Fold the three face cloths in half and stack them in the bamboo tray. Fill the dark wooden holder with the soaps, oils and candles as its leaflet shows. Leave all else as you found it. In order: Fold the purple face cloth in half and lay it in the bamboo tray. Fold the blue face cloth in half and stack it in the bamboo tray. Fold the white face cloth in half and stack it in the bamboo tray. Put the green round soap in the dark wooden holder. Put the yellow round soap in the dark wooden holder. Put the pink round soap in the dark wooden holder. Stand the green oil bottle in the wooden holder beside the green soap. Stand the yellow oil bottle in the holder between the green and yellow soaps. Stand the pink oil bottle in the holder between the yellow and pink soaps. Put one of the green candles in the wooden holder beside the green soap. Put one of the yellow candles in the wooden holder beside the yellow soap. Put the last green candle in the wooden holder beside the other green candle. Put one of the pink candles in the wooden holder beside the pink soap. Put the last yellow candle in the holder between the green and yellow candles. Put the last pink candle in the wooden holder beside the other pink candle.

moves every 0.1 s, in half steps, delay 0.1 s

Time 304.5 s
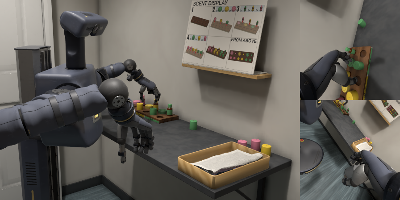C513 R485589470500600500549500587062t515509625i521585625m504585626r487586622l473588609e404561423 L503607696504597524401500515055t515488624i524418625m507418625r490460566l478461560e403580684

L540500455e535496519
L544500453500504500500e539496521
L547500452e545488523
L545502451500504500500e550486522
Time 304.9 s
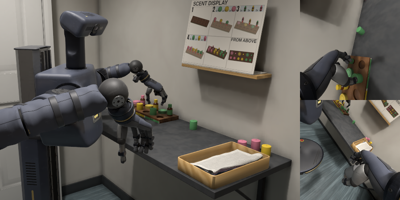C513 R485589470500600500549500587062t515509625i521585625m504585626r487586622l473588609e404561423 L513607686504597524402500518055t515488624i524418625m507418625r490460566l478461560e412578689

L545502451500504500500
L545502451500504500500
L546500454500504500500
L545500455499504497500
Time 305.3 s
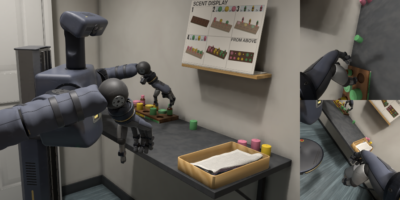C513 R485589470500600500549500587062t515509625i521585625m504585626r487586622l473588609e404561423 L523607675504597524402499521055t515488624i524418625m507418625r490460566l478461560e424574693

L542502459499504497500
L541504460500504500500
L543504461
L547504462500502500500
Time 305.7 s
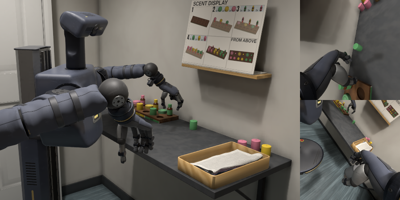C513 R485589470500600500549500587062t515509625i521585625m504585626r487586622l473588609e404561423 L532608665505597523403500523055t515488624i524418625m507418625r490460566l478461560e436570695

L551504464500504500500
L552506465
L551506467500504500500
L549508470
